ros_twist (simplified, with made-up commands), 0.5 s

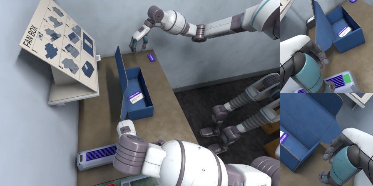R 745 -419 210, 8 3 -100, 94 32 9, 34, tips 21 31 153, 30 85 154, 6 86 154. L 869 225 214, 1 -1 -100, -24 97 -1, 49, tips 21 -23 153, 30 -93 154, 6 -93 154. Base. Camera 840 462 846, -6 -61 -79, -99 13 -3

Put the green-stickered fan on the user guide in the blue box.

right_twist: {linear: {x: 0.000, y: 0.000, z: 0.000}, angular: {x: 0.00, y: 0.00, z: 0.00}}
right_gripper: {position: 0.034}
right_thumb: {thumb_x: 0.000, thumb_y: 0.000, thumb_z: 0.000}
right_index: {index_x: 0.000, index_y: 0.000, index_z: 0.000}
right_middle: {middle_x: 0.000, middle_y: 0.000, middle_z: 0.000}
left_twist: {linear: {x: 0.110, y: 0.009, z: -0.084}, angular: {x: 0.03, y: -0.16, z: 0.10}}
left_gripper: {position: 0.088}
left_thumb: {thumb_x: 0.000, thumb_y: 0.036, thumb_z: 0.000}
left_index: {index_x: 0.000, index_y: -0.033, index_z: 0.000}
left_middle: {middle_x: 0.000, middle_y: -0.035, middle_z: 0.000}
cmd_vel: {linear: {x: 0.000, y: 0.000}, angular: {z: 0.000}}
